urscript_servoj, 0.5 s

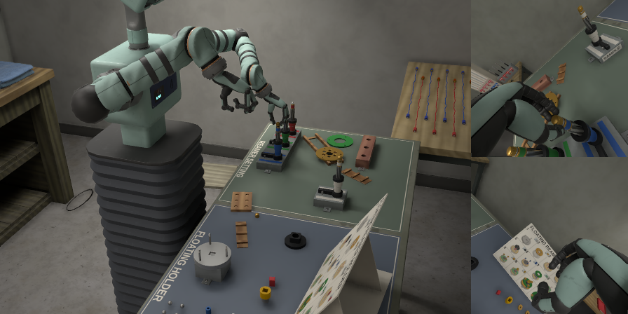R joints 82 89 -49 106 119 -100 70, 456 -332 1393, 0 0 -100, 100 0 0, 14, tips 14 21 91, 14 58 92, 5 36 62. L joints 38 77 -54 135 61 -90 111, 380 274 1081, -1 -1 -100, -98 -20 1, 15, tips 13 -26 105, 20 -53 106, 5 -53 106. Torso joints 428. Base. Camera 888 -1475 1952, -32 81 -49, 94 35 -3
servoj([1.4394, 1.5584, -0.8606, 1.8493, 2.0819, -1.7453, 1.2183]) # right
rq_move(211) # right
set_thumb([0.014, 0.021, 0.091]) # right
set_index([0.014, 0.058, 0.092]) # right
set_middle([0.005, 0.036, 0.062]) # right
servoj([0.6551, 1.3425, -0.9510, 2.3562, 1.0714, -1.5728, 1.9444]) # left
rq_move(209) # left
set_thumb([0.013, -0.026, 0.105]) # left
set_index([0.020, -0.053, 0.106]) # left
set_middle([0.005, -0.053, 0.106]) # left
set_torso([0.428])
set_base([0.000, 0.000, 0.0000])

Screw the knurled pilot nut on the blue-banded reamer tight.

servoj([1.4415, 1.5632, -0.8594, 1.8567, 2.0857, -1.7467, 1.2231]) # right
rq_move(209) # right
set_thumb([0.014, 0.020, 0.091]) # right
servoj([0.6290, 1.3465, -0.9298, 2.3640, 1.0520, -1.5593, 1.9069]) # left
rq_move(255) # left
set_thumb([0.013, -0.035, 0.103]) # left
set_index([0.019, -0.044, 0.105]) # left
set_middle([0.005, -0.047, 0.104]) # left
set_base([0.000, 0.000, 0.0002])
